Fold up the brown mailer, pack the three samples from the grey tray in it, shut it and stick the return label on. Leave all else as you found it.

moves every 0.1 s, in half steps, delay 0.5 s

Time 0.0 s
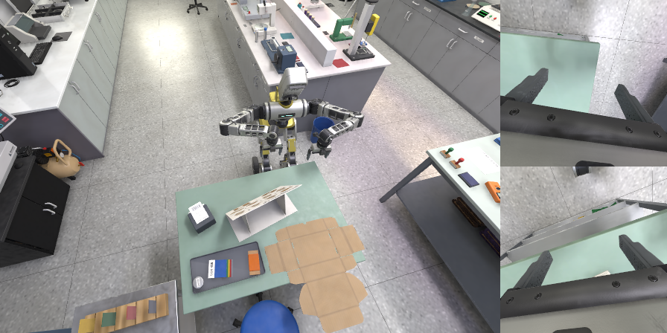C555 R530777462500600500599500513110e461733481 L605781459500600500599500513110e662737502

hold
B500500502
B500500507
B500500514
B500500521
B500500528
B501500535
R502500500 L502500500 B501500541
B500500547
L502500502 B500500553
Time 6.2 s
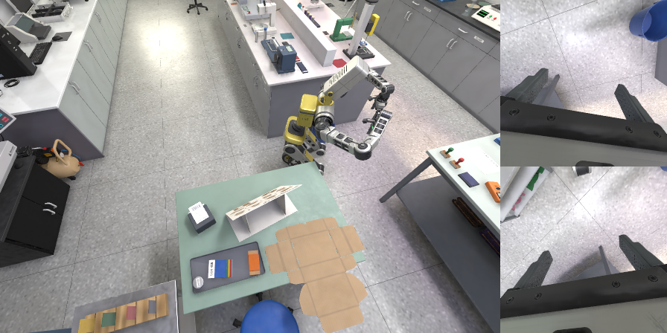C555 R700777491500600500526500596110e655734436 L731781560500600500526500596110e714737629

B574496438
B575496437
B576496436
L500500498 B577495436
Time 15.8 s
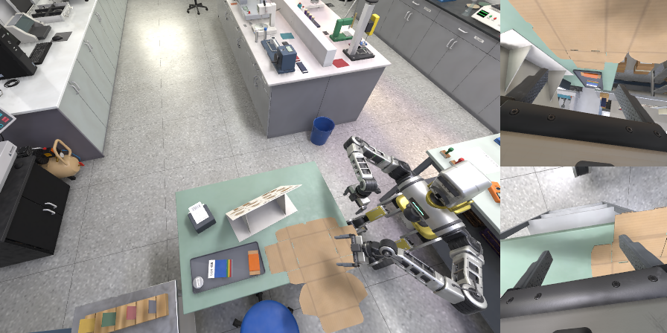C555 R639777377500600500533500405110e644734448 L598764312426566512485501401110e698730263

L486434569457552562500e483504517
L504456576455554556500
L523478578452554550500e483508515
L534500575453552542500e485512511
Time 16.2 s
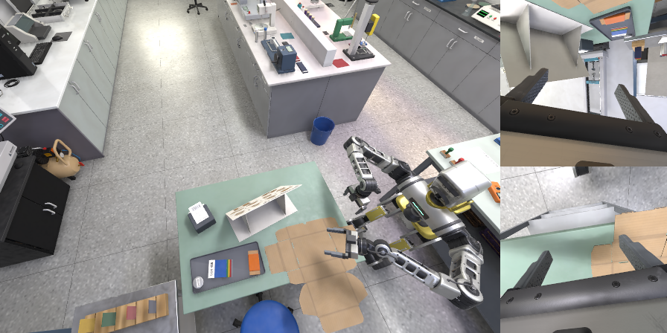C555 R639777377500600500533500405110e644734448 L584747320409532526464469412110e695728267

L542526571452552530500e485510513
L548542564452550522500e485508515
L549558554449546516500e487506515
L546568540449540512500e487506515
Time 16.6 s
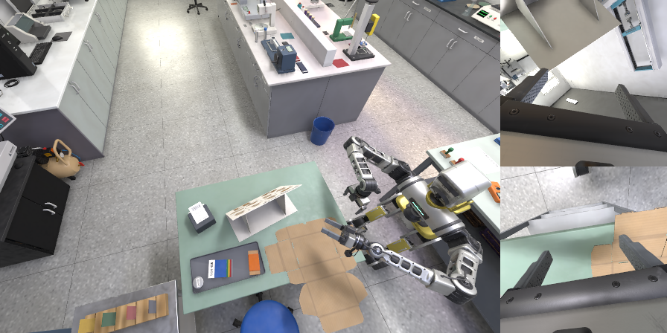C555 R639777377500600500533500405110e644734448 L583734337419505559459423451110e691728271

L542576525448536506500e489506513
L539580511448532502500e489506513
L534580497448526500500e491504513
L527580486448522500500e491504513
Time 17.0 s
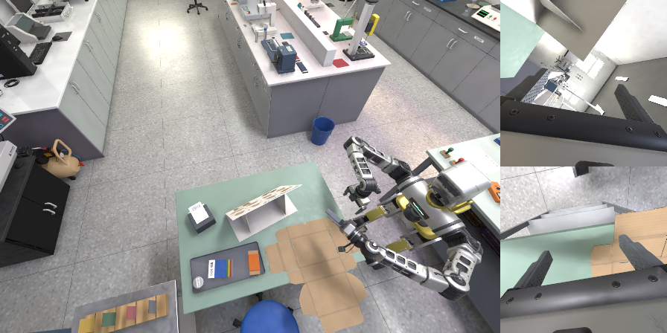C555 R639777377500600500533500405110e644734448 L591741350440515579464407491110e688730274

L520576470448518498500e491504513
L513572461448512498500e491504513
L508566453448508498500e491504513
L504556448450506498500e491504513
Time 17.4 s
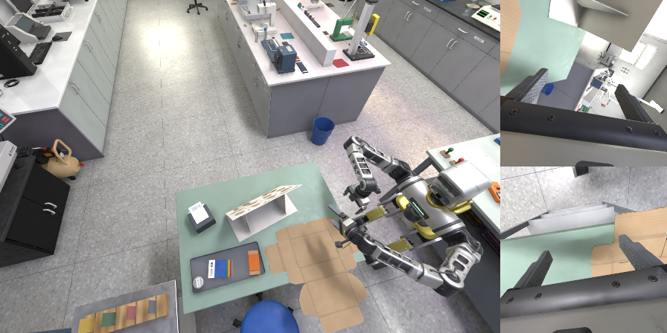C555 R639777377500600500533500405110e644733448 L600757355460544580471411535110e686731276

L499544442452502498500e491504513
L495538440454498498500e493504513
L493530440458496500500e493504511
L493522442460496501500e495502508
